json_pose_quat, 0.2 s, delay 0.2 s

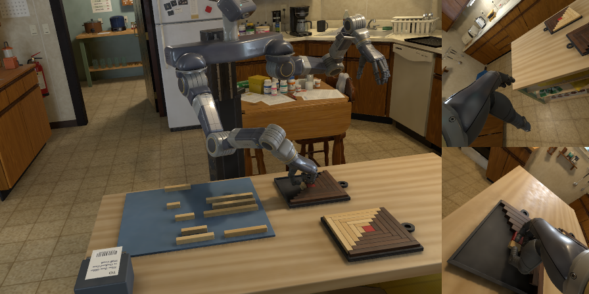R 590 -30 22, -9 2 -100, 29 96 -1, 4, tips 18 33 106, 18 60 108, 6 44 66, -10 41 59, -22 40 54. L 393 433 284, 0 0 -100, -100 0 0, 96, tips 15 12 123, 21 -106 124, 4 -106 125, -13 -107 122, -28 -104 102. Base. Camera 1614 -761 696, -85 36 -38, 42 90 -8
{"right": {"position": [0.590, -0.030, 0.022], "rotation": [0.048, -0.149, -0.988, -0.002], "gripper": 0.004, "thumb": [0.018, 0.033, 0.106], "index": [0.018, 0.060, 0.108], "middle": [0.006, 0.044, 0.066], "ring": [-0.010, 0.041, 0.059], "little": [-0.022, 0.040, 0.054]}, "left": {"position": [0.393, 0.433, 0.284], "rotation": [0.002, 0.707, -0.707, 0.000], "gripper": 0.096, "thumb": [0.015, 0.012, 0.123], "index": [0.021, -0.106, 0.124], "middle": [0.004, -0.106, 0.125], "ring": [-0.013, -0.107, 0.122], "little": [-0.028, -0.104, 0.102]}, "base": [0.000, 0.000, 0.000]}

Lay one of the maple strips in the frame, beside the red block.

{"right": {"position": [0.596, -0.026, 0.018], "rotation": [0.047, -0.149, -0.988, -0.003], "gripper": 0.001, "thumb": [0.017, 0.034, 0.105], "index": [0.018, 0.058, 0.107], "ring": [-0.010, 0.041, 0.060], "little": [-0.022, 0.040, 0.053]}, "left": {"position": [0.393, 0.432, 0.284]}}
